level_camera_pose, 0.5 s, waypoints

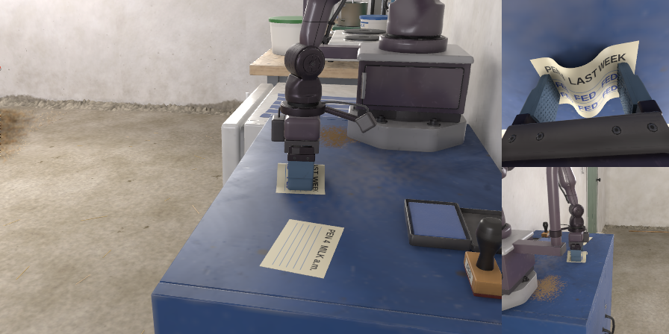R 80 307 770, 0 100 0, -10 0 -99, 72. Camera 1220, 0 36 93, 100 1 0
R520577442500600500490500401072

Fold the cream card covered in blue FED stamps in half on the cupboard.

R520575442500600500489500401055
